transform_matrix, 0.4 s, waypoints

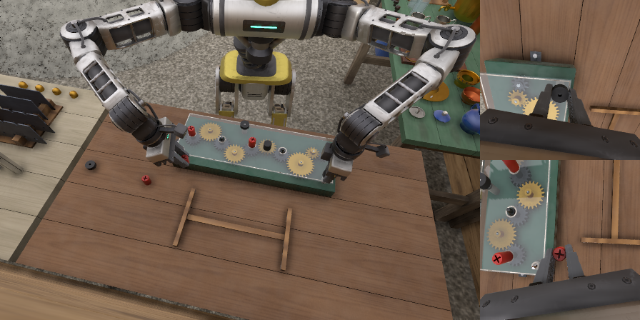R 444 -206 940, -4 41 -91, 100 10 0, 20. L 462 203 926, 0 0 -100, 95 -30 0, 28. Base. Camera 809 -50 1559, -51 0 -86, -4 100 2
right matrix: -0.087 0.995 -0.038 0.444 0.905 0.095 0.414 -0.206 0.415 0.002 -0.910 0.940; gripper: 0.020
left matrix: 0.301 0.954 0.002 0.462 0.954 -0.301 0.003 0.203 0.003 0.001 -1.000 0.926; gripper: 0.028
base: 0.000 0.000 0.000

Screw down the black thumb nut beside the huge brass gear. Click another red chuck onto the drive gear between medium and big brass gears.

right matrix: -0.145 0.987 -0.063 0.369 0.895 0.158 0.417 -0.131 0.422 0.004 -0.907 0.953; gripper: 0.000
left matrix: 0.932 0.363 0.004 0.461 0.363 -0.932 0.001 0.202 0.004 0.001 -1.000 0.926; gripper: 0.018
